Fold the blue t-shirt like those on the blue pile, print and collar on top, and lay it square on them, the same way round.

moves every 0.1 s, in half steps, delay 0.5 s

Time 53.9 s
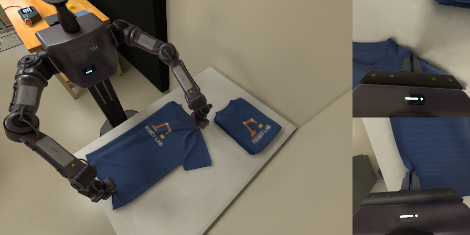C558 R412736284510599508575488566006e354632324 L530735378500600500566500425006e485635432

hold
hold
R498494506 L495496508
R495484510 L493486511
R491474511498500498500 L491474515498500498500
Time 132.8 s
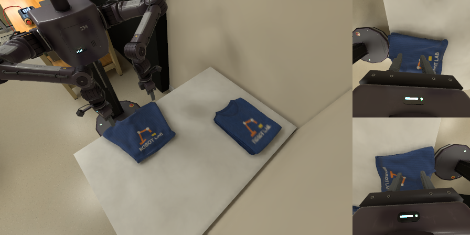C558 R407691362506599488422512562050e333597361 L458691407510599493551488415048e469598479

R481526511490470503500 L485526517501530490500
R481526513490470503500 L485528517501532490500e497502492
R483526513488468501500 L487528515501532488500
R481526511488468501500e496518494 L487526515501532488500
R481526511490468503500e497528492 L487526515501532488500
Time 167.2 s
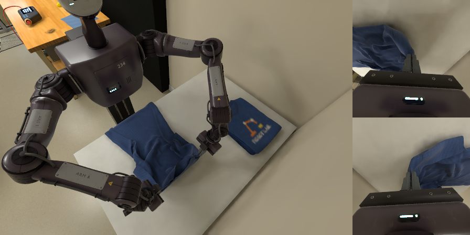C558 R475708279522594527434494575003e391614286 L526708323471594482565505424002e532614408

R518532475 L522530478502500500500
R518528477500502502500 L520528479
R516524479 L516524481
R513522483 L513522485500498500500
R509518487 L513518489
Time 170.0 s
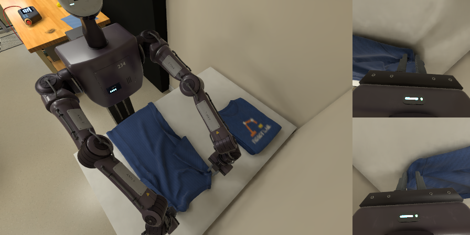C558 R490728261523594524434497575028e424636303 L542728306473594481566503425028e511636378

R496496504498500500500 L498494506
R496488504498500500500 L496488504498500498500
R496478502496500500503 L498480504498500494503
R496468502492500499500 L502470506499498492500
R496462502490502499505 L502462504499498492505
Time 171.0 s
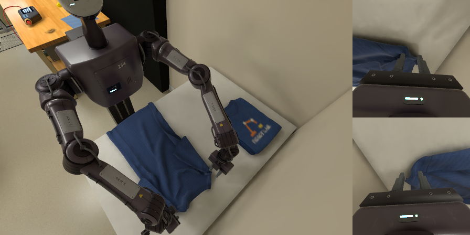C558 R492722258527596512434509575039e416629296 L544723305484596475566491425034e519629385

R482476519500500504503 L482478521502500498500
R474472526500500504500 L478472530504500498500
R471466534498500506504 L473466534506500498503
R465462537497502508500 L469460540506498498500
R465458539499502508505 L465458541508500499504
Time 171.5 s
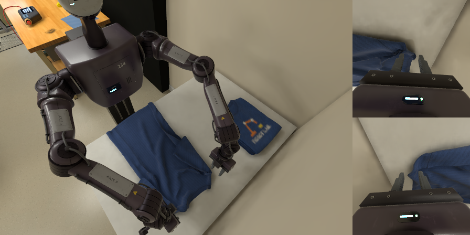C558 R492714258527596505435514574039e411622292 L545714304491596474565486425040e523622389

R461454543499500508500 L464454545508500497500
R458452545499500508500 L462452547508500497500
R458450549499500510500 L460450551510500499500
R456448549499500510503 L460448551510500499500
R456446551499500510500 L460448551510498497500e500464520
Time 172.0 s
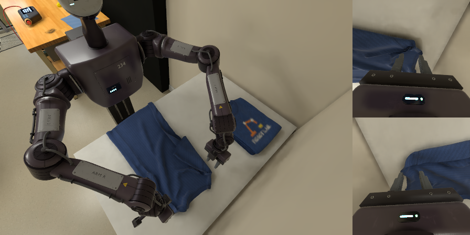C558 R484705265522598504435512575044e402616289 L539706313493597479565488425043e528616398

R456448549499500510500e483458507 L458448551510498497504e495450518
R458450549499500510500e489444513 L458448551510500499500e489442515
R458452547499502510500e491440517 L462450549508500499505e487448515
R460452545499502510500e490440521 L464454547508500497500e485450515
R463456541499500508503e490450519 L467456544508500499500e483454511
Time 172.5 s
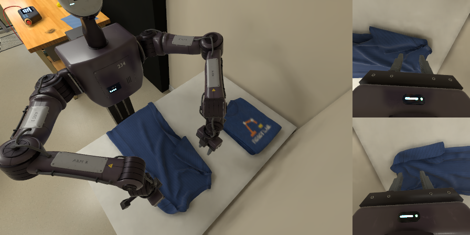C558 R473692277514599502434508575047e392608287 L529692326496599487565493424044e531608407

R467460538499500508500e493458517 L469460538508500499500e483458509
R471466532499500508500e497462518 L471466534508500499500e483462507
R476472526e497470516 L476472528506500498500e486472505
R480478523500500504500e497476514 L482478523e488478505
R489486513e503486508 L489486513502500500500e492486501
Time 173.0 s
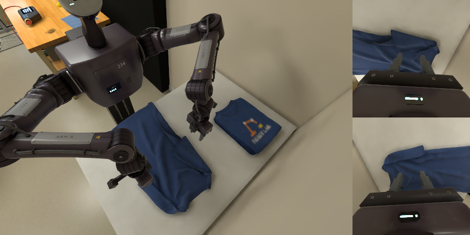C558 R462678290505600500434503575047e386593290 L518679339499600495565497424049e529593414

hold
L500500502
hold
R498500502
hold
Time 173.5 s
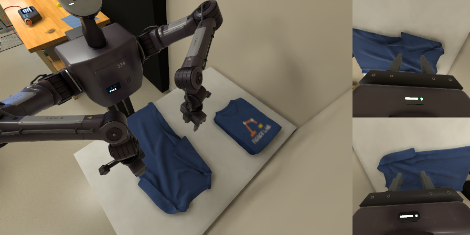C558 R456671297501600499434501575050e382583295 L512671346500600499566499425049e525583418

hold
hold
hold
hold
hold
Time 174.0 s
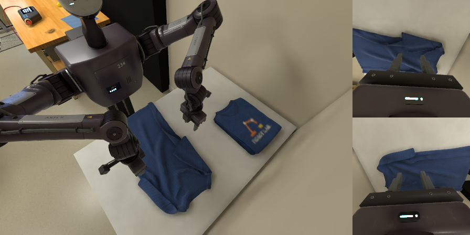C558 R456671297500600500434500575050e382582295 L512671347500600500566500425049e525583418

R500498502 L498500500
R502500500 L500500498
hold
L500500500
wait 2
B499500500
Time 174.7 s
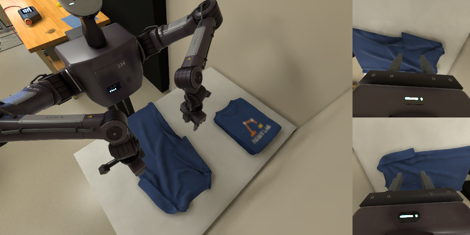C558 R456671297500600500434501575050e383582295 L512671346500600500566500425049e525583418

B491501500
B476502500
R495496508500500500500 B462503499
B453504499
B452504499
B460503499
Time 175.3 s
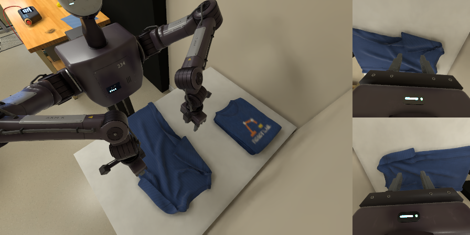C558 R456671297500600500434500575050e383582295 L512671346500600500566500425049e525583418

B474502499
B490501500
hold
hold
hold
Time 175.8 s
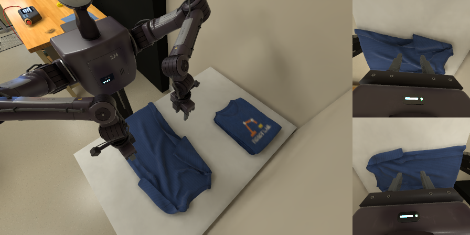C558 R443670314500600500435501576050e370582312 L499670363500600499565499424049e513583435

hold
hold
hold
hold
hold
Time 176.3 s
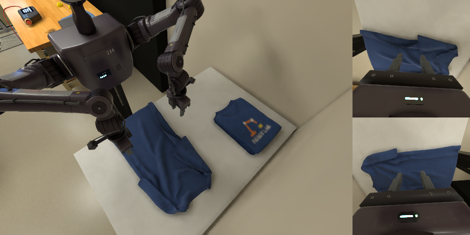C558 R441672317500600500435499576050e368583317 L497672366500600500565500424049e509583438

hold
R508506505500498498500 L489506511
R517514509502498498500 L480512523
R525524510504496496500 L476518530
R533530509504496496500 L475524532
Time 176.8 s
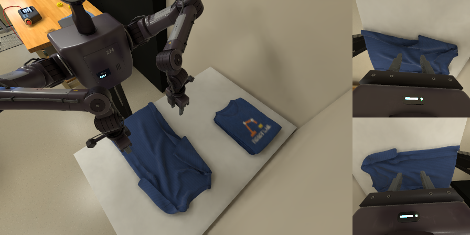C558 R440671319500600500435500576050e367583317 L496671368500600500565500424049e509583439

R537534509504496496500 L471530536
R541538511504494494497 L467534540500500500497
R545542512505494492500 L463538543
R549544512507494492500 L460540545500500500496e508514507
R553546512506494494500 L458542547e508514507
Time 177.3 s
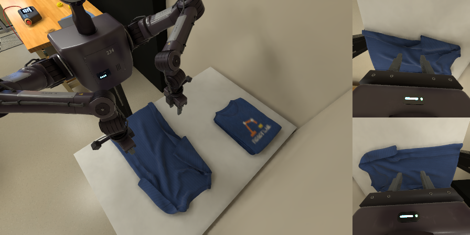C558 R444674319502600502433500574050e370584316 L493674371500600500565500424049e510584441

R555548512507492492500 L456546549e510520503
R555550514507492492500 L458550551e510524497
R555550512507494492497 L458550549500500500496e509524493
R557550512507494492500 L456552549e509526487
R555550512507492492500 L456552549e509532483
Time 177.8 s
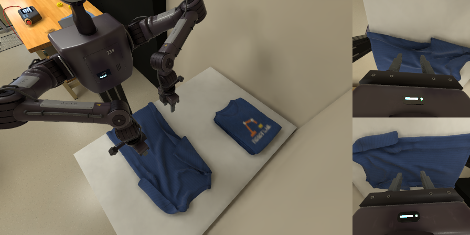C558 R456686322506600507429499571047e380591315 L484684382500600500566500424049e513589445

R555550514507492492500 L458550547e513548483
R553550514507494492500 L458552545e514556481
R551546512507494492500 L461550541e510556479
R549544510507494492497 L463548539e509562483
R545540510507494492500 L465546535e506556480
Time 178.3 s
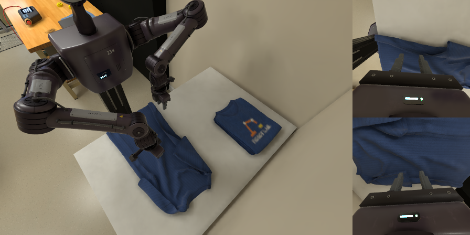C558 R472700325511598515425498566044e394602317 L473698395500600500566500424041e516595444

R541538511504494494500 L467544534e502548480
R537534509504494494500 L472540530e501550486
R533530509504496494500 L474536524e500554494
R528524506502498496500 L478530520e500542496
R520518506502498496500 L483522517e500528498
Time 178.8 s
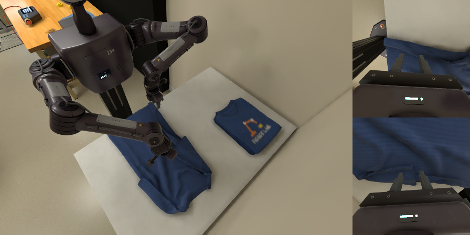C558 R488714329515596523420499560044e407614323 L462713407500600500566500425041e519609439

R508508505 L489512509
hold
R496498500
hold
hold
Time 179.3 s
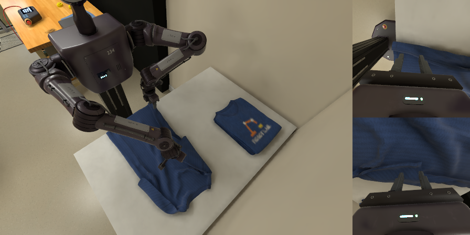C558 R498723331518594528418499557041e417624331 L456723414500600500565500424041e519623435

hold
hold
R494498502
hold
hold
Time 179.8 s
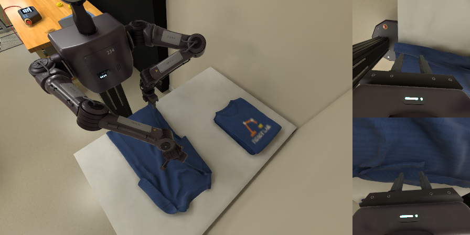C558 R500725331519594528417500556041e418626332 L454725416500600500565500424041e518625434

hold
R496506500 L498506500
R496514500 L498516500e501522512
R496520502500502500500 L496522500e502538520
R496524500 L498524502
R496526498500504500500 L498526502
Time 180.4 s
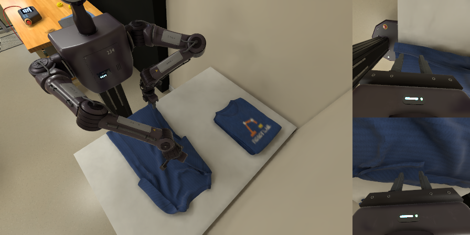C558 R500725331519594528417500556041e418626332 L454725415500600500565500424041e518625434

R496526498 L496526500
R496520500 L496522500
R496516502498502500500 L498516502500500500497
L498508502
hold
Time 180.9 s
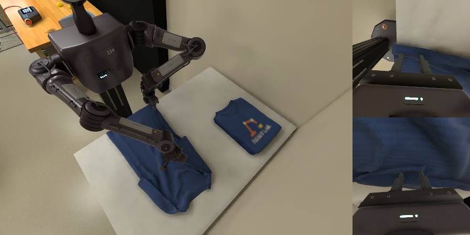C558 R500730331519594528418500557041e418629334 L455731416500600500565500424041e519631437

R496502500 L498502500500500500496
R496502500502500500494 L498502500500498500497
hold
hold
hold
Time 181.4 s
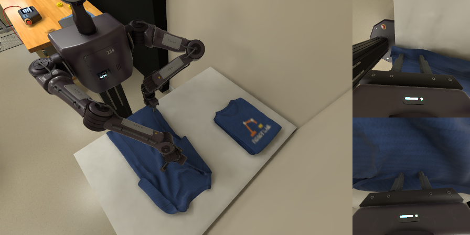C558 R500734331520594527419500559041e419633336 L454735416500600500565500424039e518634437

hold
hold
R494502502500500500495 L498502500500500500495
hold
L498502500500500500495
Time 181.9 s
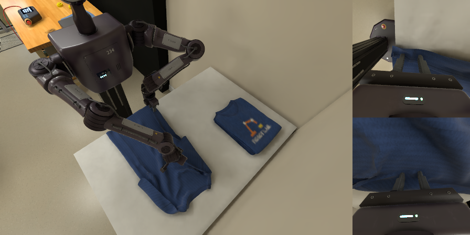C558 R500734331520594528419500559035e420634336 L454735416500600500566500425035e518634438

hold
L498502500500500500497
hold
hold
L498502500500500500509
hold
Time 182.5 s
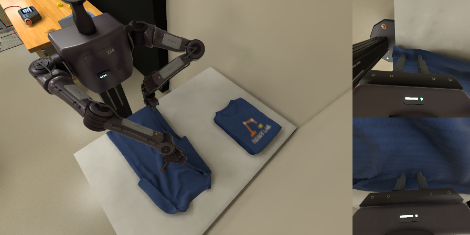C558 R500734331520594528419500559030e419634336 L454735416500600500566500425031e518634438

hold
R496502502500500500495 L498502500500500498497
hold
hold
L498502500500500500495
R494502502500500500497
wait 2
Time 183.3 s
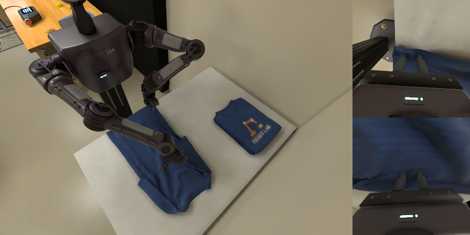C558 R500734331520594528419500559030e419634336 L454735416500600500566500425030e518634437

R494502502500500500497 L498502500500500500495
hold
L498502500500500500497
R494502502500500502495 L498502500500500500494
hold
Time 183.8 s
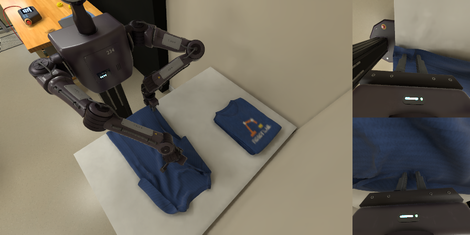C558 R500734331520594528419500559023e419634336 L454735416500600500566500425025e518634437

R494502502500500500497
hold
R494502502500500500494 L498502500500500500492
R496502502500500500494 L498502500500500500492
R496500502500500500495
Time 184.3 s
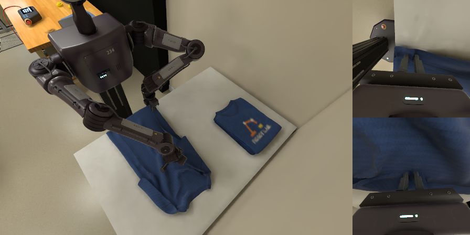C558 R500734331520594528419500558015e419634336 L454735416500600500566500425015e518634438

hold
hold
hold
hold
hold
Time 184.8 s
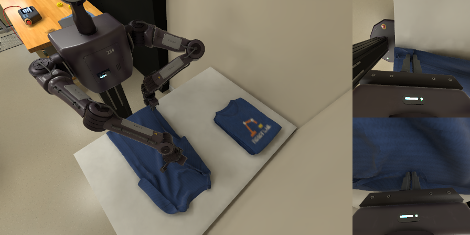C558 R500734331520594528419500558004e419634336 L454735415500600500566500425006e518634438

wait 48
R496492502498500500500 L498498500
R498482500498498498500 L498492500
R502472496496498496500 L496488498502500502500
R504466494494496494500 L496484498502500504500
R502462494494496494500 L496480498500500504500
R505458492494496494500 L494478498
R509456491494494494500 L494478494500500504500
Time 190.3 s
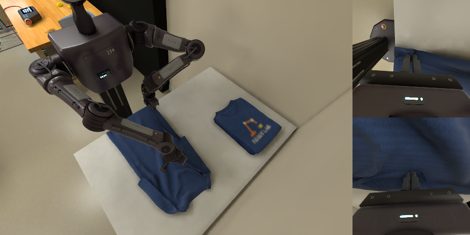C558 R500733331520594527419501558002e419633335 L454735415500600500566500425006e518634438

R511454489492494493500 L494480494
R513454489492494493500 L492480493502500504500
R513452487493494491500 L491478491502500504500
R513452485491492491500 L491480489500500506500
R513454483489490491500e502468504 L489482489500500506500
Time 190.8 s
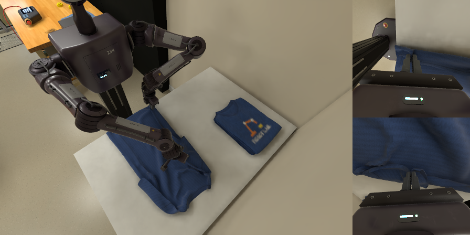C558 R503724329525594523417508555002e416626331 L454730415497600500566502424006e519631439

R515456483485488491500e505470508 L489482489500498506500e500486500
R518454479483486491500 L487484487500498506495
R516456477485486493500 L487486485500500504500
R516460475485486493500 L485486485498500504500
R516464475485488491500e506498506 L485486485498500506500
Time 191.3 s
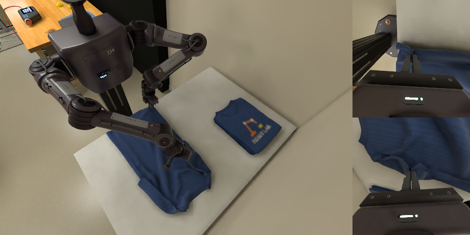C558 R507711325530594517414518548002e415618329 L452724412492600500565506425006e520628441

R514468477487488493500 L485488485500500506500
R512472477487490493500 L485492485500500504500
R514472479489490493500 L487494487500500504500
R509478483490492495500 L489494491
R507482489492494495500 L490494493500500502500
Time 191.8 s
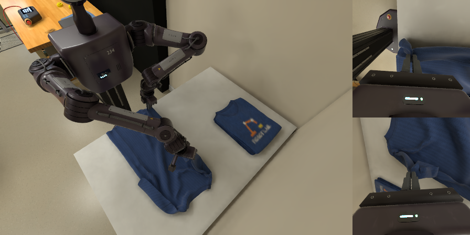C558 R513700318535593507411531533002e416610331 L449720408487599499566508425004e520626439

R502490494 L492496495
R496496498
hold
hold
hold
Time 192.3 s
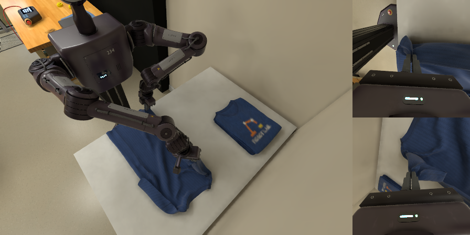C558 R517693313540592501410539521002e416608332 L447718405483599499565510425004e519625438

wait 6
R492504495498498500500 L494500498
R487510489494496502500 L490502495498500500500
R483516485492496501500e500518496 L489504493
R481520482492494501500e498522494 L487506491498500500500
R478524478490494503500e498520494 L485506489
R476526476488494503500e498520494 L485506487496500502500
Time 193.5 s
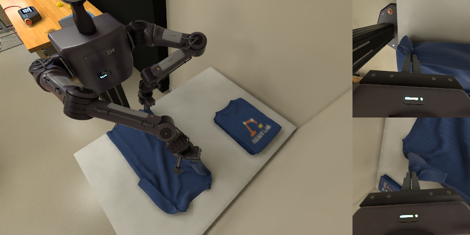C558 R517692312541591500410540520002e416608332 L446718404483599499565510425004e519625437

R474530474488492503500e497524492 L485508487
R474534474486492503500 L483510489496498500500
R474534474486492503500 L483510487496498500500
R474536472486492503500e495528490 L483512487496500500500
R474538470486492503500 L483512487496500500500
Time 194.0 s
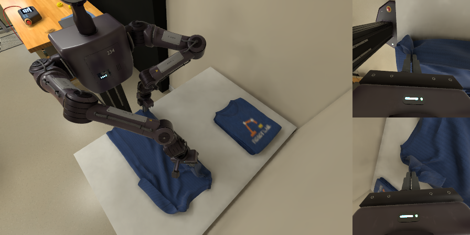C558 R514698307539592496409539513002e415611330 L444720402483598497565509425004e518627433

R474540472486490503500 L483512489496500500500
R474538474484490503500e498530496 L485514489496500500500
R474536474484492505500e500530498 L485514489496500500500
R476538474483494507500e504532506 L485516489496500500500
R480538476483494507500e506538506 L487516493496500500500
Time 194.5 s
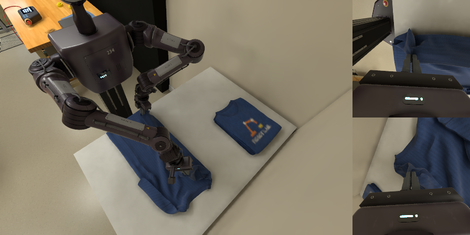C558 R507707300537592487407537501002e413616327 L440723398483598493566506425004e516630429

R482532479486494505500e504532504 L489510491496500498500
R481530480488494505500e502530506 L489512493
R481530482488494503500e502530504 L488514495498500500500
R483526485488496503500e500532504 L490512495498500500500
R487520487490496503500e502528506 L492508495
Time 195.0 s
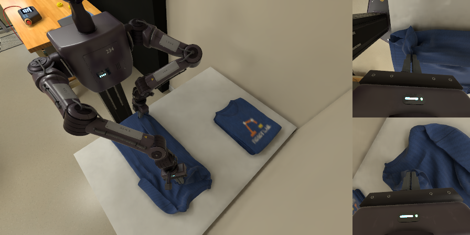C558 R501719292534591476406532489002e411622326 L436727395483598490566504425004e514634425

R489516491494496504500e502526506 L494506498498500498500
R494506496496498502500e502518506 L496504500
Re506508506
hold
R498498502
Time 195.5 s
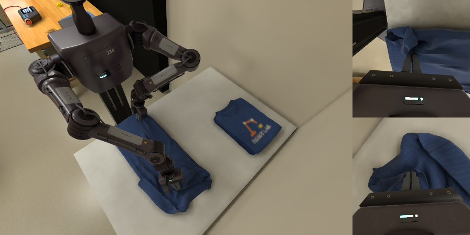C558 R497728286532589467406526480002e410630325 L434731392484598487566501425004e512637422

hold
R496498502500500500514
R496496502
R494494502500500500521
hold
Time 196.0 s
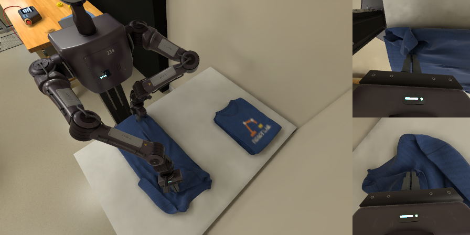C558 R496730285531588464405524478002e410632326 L433732392485598486566500425004e511638421

R494494502500500500528
R494494504
hold
R496498504
R496496504
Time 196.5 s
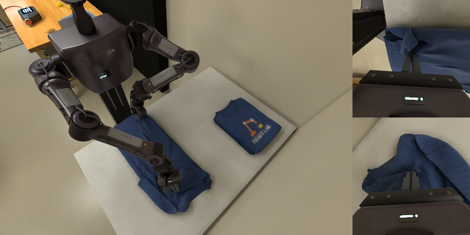C558 R496730285530588465405524478007e410632325 L433732392485598486566500425004e511638421

R492486505
R487474507502502500505
R483464509506504500500
R483458513506506502508 L498498502
R481456513506506502500 L500494506502496498500
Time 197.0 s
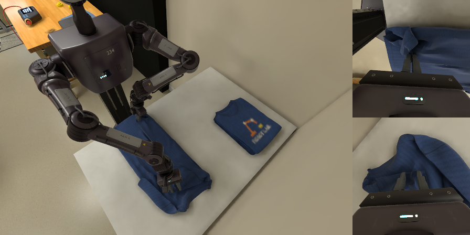C558 R495729285530588465405524478030e409631324 L433732392485598486566500425004e511638421

R481458513506504502500 L501488510504492494500
R483462509506504500500 L503484512507490492500
R485470511506504500500 L503482514509488491500e484484469
R481480511506506502500 L503482516511486489500
R477484514506510504500 L503482518513486487500
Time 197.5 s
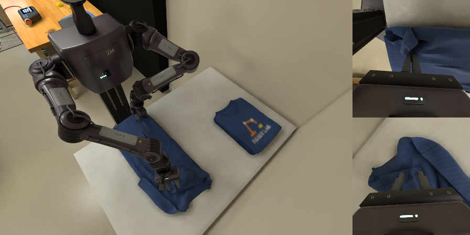C558 R492721287529590467405524482038e406625321 L433731392485598487566500425004e511638421

R469484518508514505500 L503484518513484485500e466478449
R462482523512518505500 L501486516513482485500e458462443
R454480526514522505500 L499490516515480485500e456462446
R451476530515522507500 L497492516515480485500e456468452
R449474532515524507500 L495496514511484487500e465480463
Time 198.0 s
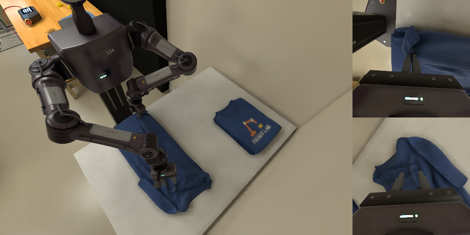C558 R488713290526592470404523487038e401619318 L434727395493599492573500432004e507636414

R449474536515524507500 L495500512507488490500e470484474
R447474536517526509500 L493504510504490494500e477490482
R447472534517526507500e480476494 L492510505502494496500e483492487
R449474534515524507500e480464496 L490514503502496498500e483496487
R451474532515522507500e484462501 L490516503502496498500e485498491
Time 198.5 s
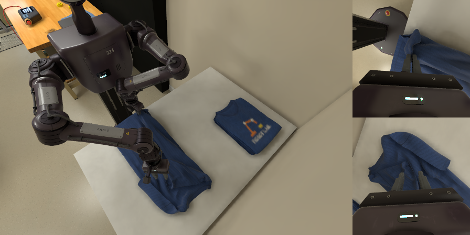C558 R476707296516596478402518509038e396616315 L434724400508599506584496446004e496628399

R455478531515520507500e484466501 L492516501500494498500e485496489
R462480527513518507500e486472501 L492516499e485494489
R468482522510516505500e488484499 L494516500500498500500e489500493
R477486518508512505500 L494512500500498500500
R487492511 L496506502500498500500
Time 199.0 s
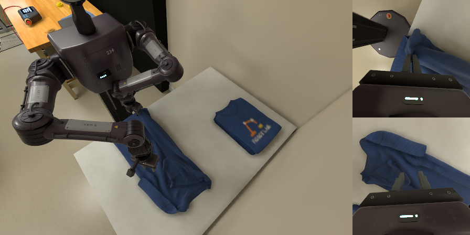C558 R462701305505599490406508534038e388610312 L432727401513599511587494452004e488625393

R496496506502502500500
hold
hold
hold
hold
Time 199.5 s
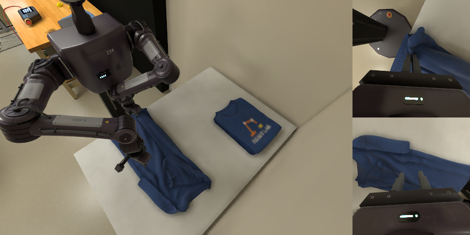C558 R453696311500600499412500548038e383603312 L431731400513598511589493454004e484625390

R502500504 L500500504
R504500504
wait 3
L498492502498504504500
L496486500493510508500
L496486496491516511500
